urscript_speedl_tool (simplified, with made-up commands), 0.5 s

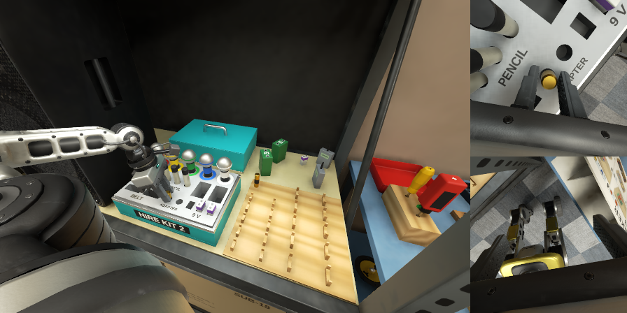R 276 177 -17, 0 100 0, 73 0 -68, 110. L -206 413 381, 26 97 1, 6 0 -100, 26. Base. Head 43 35. Camera 1343, 0 58 81, 100 0 0

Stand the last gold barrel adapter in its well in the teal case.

right: speedl(in_tool([0.000, 0.000, 0.000, 0.00, 0.00, 0.00]), a=5)
right: rq_move(0)
left: speedl(in_tool([0.039, 0.010, -0.112, 0.00, 0.00, 0.00]), a=5)
left: rq_move(195)
set_base([0.000, 0.000, 0.000])
set_head([0.00, 0.00])
